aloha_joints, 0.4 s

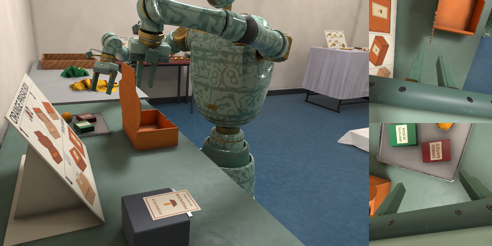R joints 55 59 -35 113 -151 109 1, 533 -329 130, 36 8 -93, 5 -100 -6, 101. L joints 114 9 -95 37 -106 114 -126, 658 106 252, -3 -23 -97, -89 45 -8, 24. Torso joints 249. Base. Camera 1199 737 428, -71 -62 -34, -67 74 4
[1.988, 0.158, -1.653, 0.643, -1.843, 1.989, -2.193, 0.22, 0.962, 1.035, -0.617, 1.977, -2.643, 1.908, 0.020, 0.92, 0.249, 0.000, 0.000, 0.000]

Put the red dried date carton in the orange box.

[1.988, 0.159, -1.653, 0.644, -1.843, 1.990, -2.192, 0.22, 1.171, 0.964, -0.890, 1.750, -2.682, 1.839, 0.109, 0.92, 0.249, 0.000, 0.000, 0.000]
